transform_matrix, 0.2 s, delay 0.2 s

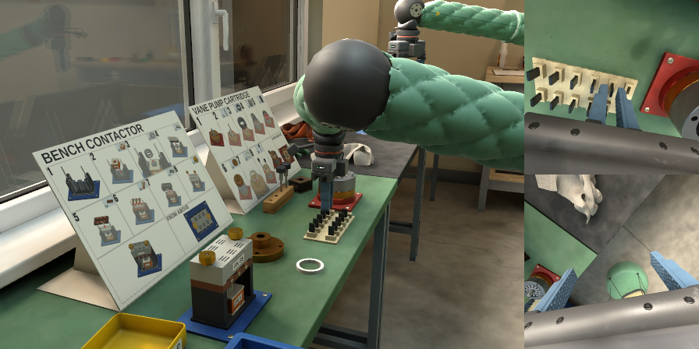R 756 -247 281, 0 1 -100, -32 -95 0, 110. L 684 266 44, 0 0 -100, 31 -95 0, 14. Camera 51 1209 474, 63 -71 -30, -75 -66 -1
right matrix: 0.946 -0.324 -0.003 0.756 -0.324 -0.946 0.005 -0.247 -0.004 -0.004 -1.000 0.281; gripper: 0.110
left matrix: 0.952 0.305 0.000 0.684 0.305 -0.952 0.000 0.266 0.000 0.000 -1.000 0.044; gripper: 0.014

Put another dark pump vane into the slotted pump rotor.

right matrix: 0.946 -0.323 -0.003 0.756 -0.323 -0.946 0.005 -0.247 -0.005 -0.004 -1.000 0.281
left matrix: 0.953 0.304 0.000 0.684 0.304 -0.953 0.000 0.266 0.000 0.001 -1.000 0.044; gripper: 0.000
